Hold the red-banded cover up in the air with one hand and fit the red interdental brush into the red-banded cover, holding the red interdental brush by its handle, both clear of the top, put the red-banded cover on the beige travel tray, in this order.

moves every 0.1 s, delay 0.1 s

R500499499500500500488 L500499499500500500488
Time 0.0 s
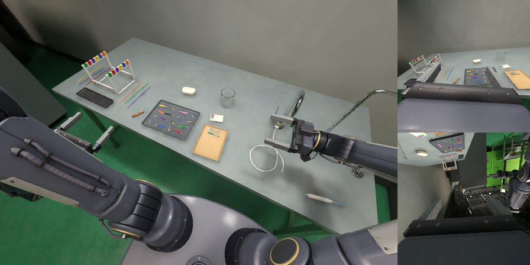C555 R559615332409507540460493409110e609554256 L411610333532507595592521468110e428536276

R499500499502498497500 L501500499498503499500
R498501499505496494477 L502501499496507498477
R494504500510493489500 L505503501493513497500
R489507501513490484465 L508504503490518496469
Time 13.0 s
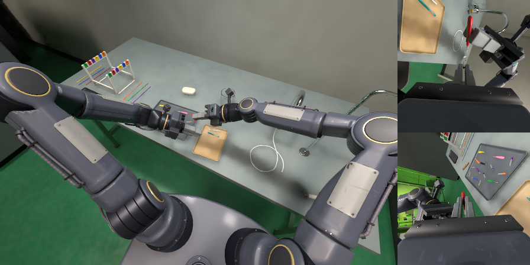C556 R493634358415547525553579531006e598576296 L501636338592537490538408509006e414555305

hold
hold
R501499499
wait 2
R501500496 L501499499
R502501493
R503501491500499501500
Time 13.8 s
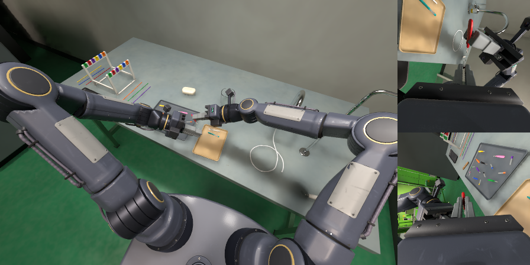C556 R493634357415547525553579531006e598576295 L501636338592538490538408509006e414555305

R502500491
hold
R501499498 L500499499
hold
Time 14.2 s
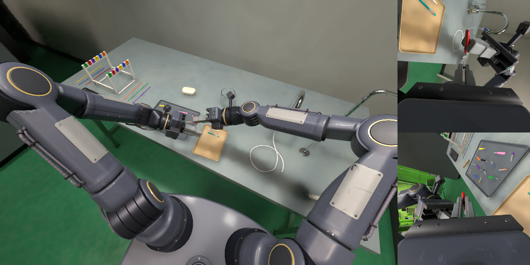C556 R494635355415546524552579532006e600577295 L501636338592538490538408509006e414555305

hold
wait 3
R500499498501501500500
R501499496501504500500
R502499495501505501500
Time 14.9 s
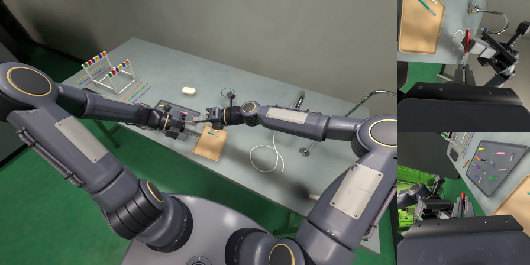C556 R494635355415546526553579532006e600576294 L501636338592538490538408509006e414555305

R503500495
R503500496
R502500496
R501499495
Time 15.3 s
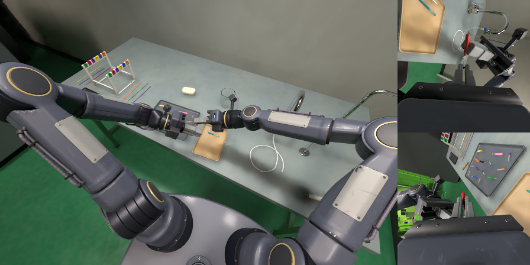C556 R495635353416545529553579530006e602577293 L501636338592538490538408509006e414555305

R501499495
R502500495
R502500495
R502499495
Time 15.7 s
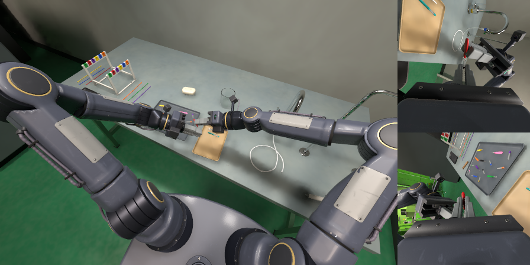C556 R496635352416545529553579530006e603576292 L501636338592538490538408509006e414555305

R502500494
R503500493
R503500492
R503500493
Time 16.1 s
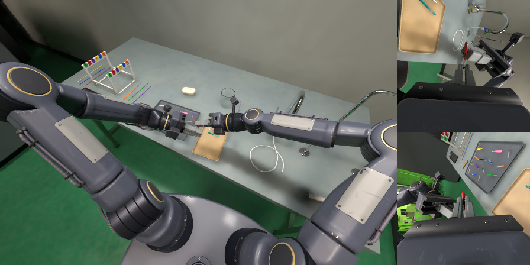C556 R497635350416545529553579530006e604576291 L501636338592537490538408509006e414555305

R503500493
R503500492
R503501491
R503501491
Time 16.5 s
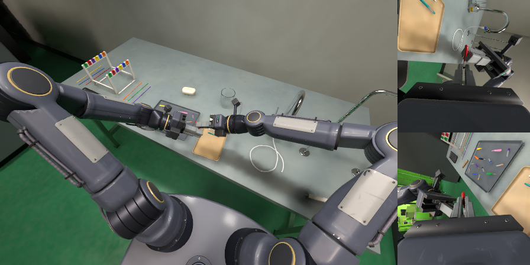C556 R498635348416545530553579530006e606576289 L501636338592537489538408509006e414555305

R502500493
hold
hold
hold
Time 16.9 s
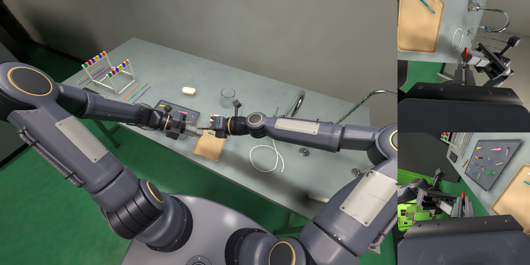C556 R498635347416545530553579530006e606576289 L501636337592537489538408509006e414555305

R500500498
R498500501
R498500502
R499499501
hold
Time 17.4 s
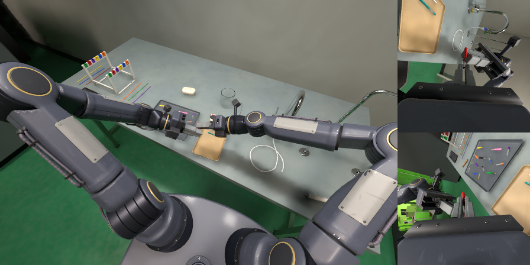C556 R497635348416545529553579530006e605576290 L501636338592538490538408509006e414555305

hold
hold
R500500499500500500516
hold
hold
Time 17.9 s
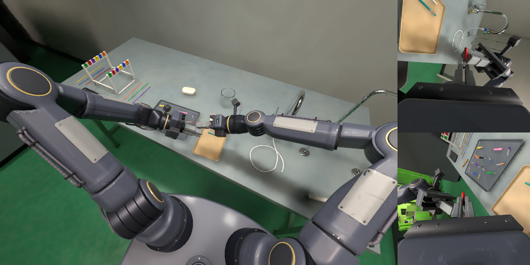C556 R497635348416545529553579530016e605576290 L501636339592538490538408509006e414555305

hold
hold
hold
R506496497
R516492493
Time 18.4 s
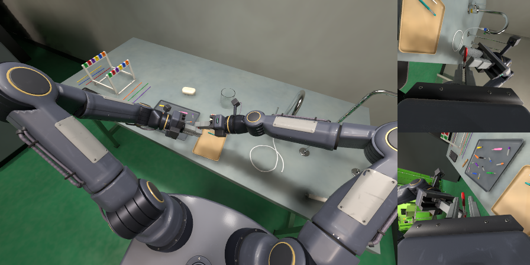C556 R498635348416545529553579530022e606576289 L501636338592538490538408509006e414555305

R528488489
R538485486
R544485483 L500500499501502501500
R547486482 L500501498503506503500
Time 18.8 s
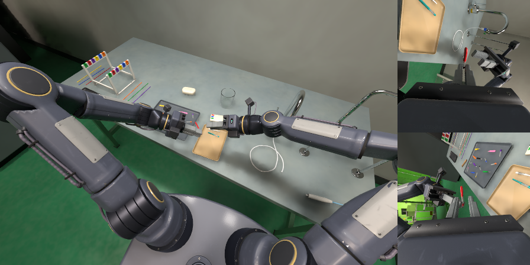C556 R516628342416545529553579530022e615572275 L501636339592539489540408507006e414555305

R549487482 L501503498506512506500
R549489481 L501505498509518509500
R547490482 L501507498512522511500
R544491484 L501508498514525511500
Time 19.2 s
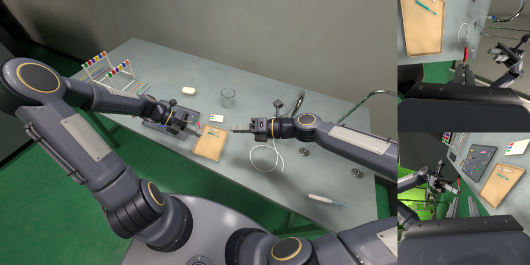C555 R534624335416545529553579530022e622569256 L501638338582551474549414485006e418554309

R538493486 L500509499515527512500
R529495489 L500509500515527512500
R517497493 L499509501516527511500e517502514
R507498496 L499509501516528510500
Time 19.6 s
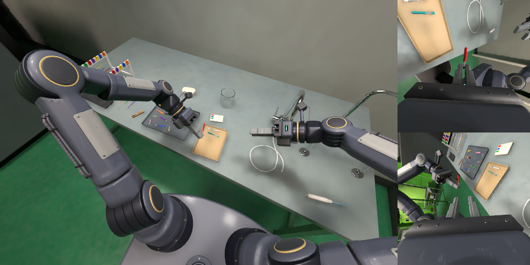C555 R547622331416545529553579530022e624568246 L501643338556572459548431446006e426554315

L499509501515528509500
L500509503516528508500
L500509504516528508500
L500509504516528507500
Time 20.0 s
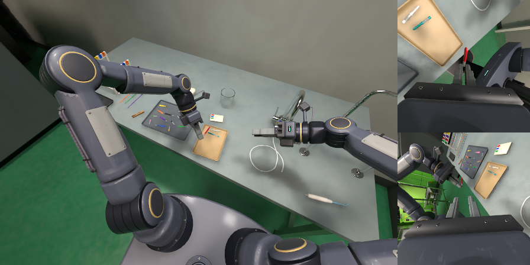C556 R548622331416545529553579530022e624568245 L501647340528587459526452416006e435554320

L501509505516528506500e517501507
L501509506515528506500e516501507
L501508506515529506500e517500505
L502508506515529505500e516498503
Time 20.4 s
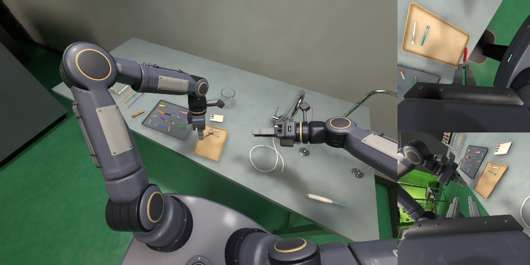C556 R548622331416545529553579530022e624568245 L501651343504596474489474404006e442554322

L502509507515529505500e515498502
L502509507515528504500e513498501
L503509507515530504500e512498501
L503508507514529504500e512499500
